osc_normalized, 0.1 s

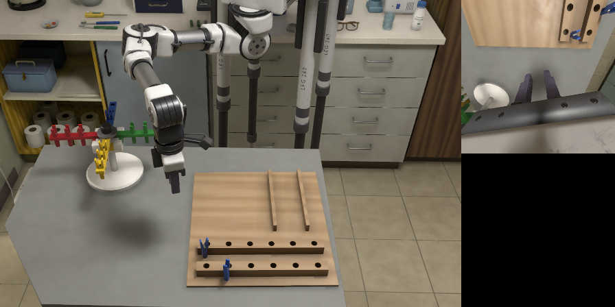R 788 47 173, -1 0 -100, 76 65 -1, 24. Base. Camera 1532 569 1030, -69 -34 -64, -44 90 0

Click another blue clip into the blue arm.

[0.062, 0.125, -0.042, 0.000, 0.000, 0.000, 0.56, 0.000, 0.000, 0.000]
